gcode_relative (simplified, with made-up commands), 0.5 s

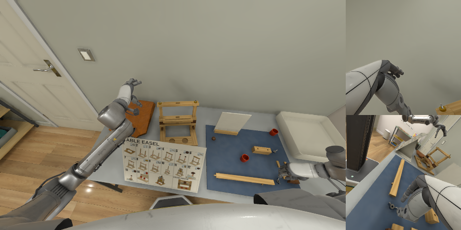R 227 -631 69, 0 0 -100, 41 91 0, 7, tips 16 34 134, 17 67 135, 6 47 80, -11 43 72. L 652 111 363, 59 -36 -72, -78 -6 -62, 104, tips 9 10 133, 25 -112 135, 6 -113 135, -11 -113 131. Base. Camera 129 -11 824, 62 -6 -78, -11 -99 0

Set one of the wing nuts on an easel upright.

T1 G91 G1 X0.3 Y0.7 Z-11.4 A0.0 B0.0 C0.0 S7.9
